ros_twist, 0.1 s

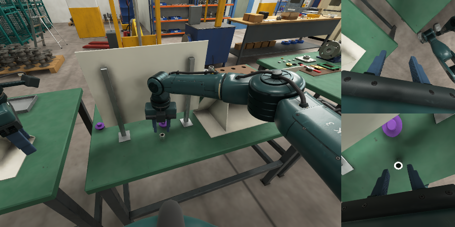R 532 37 71, 0 1 -100, 5 -100 -1, 40. L 348 364 213, 0 0 -100, -67 -75 0, 52. Base. Head 0 40. Camera 114 0 506, 76 0 -65, 0 -100 0

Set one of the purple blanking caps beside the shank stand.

right_twist: {linear: {x: 0.000, y: 0.000, z: -0.087}, angular: {x: 0.00, y: 0.00, z: 0.00}}
right_gripper: {position: 0.040}
left_twist: {linear: {x: 0.000, y: 0.000, z: 0.000}, angular: {x: 0.00, y: 0.00, z: 0.00}}
left_gripper: {position: 0.052}
cmd_vel: {linear: {x: 0.000, y: 0.000}, angular: {z: 0.00}}
head: {pan: 0.00, tilt: 0.00}
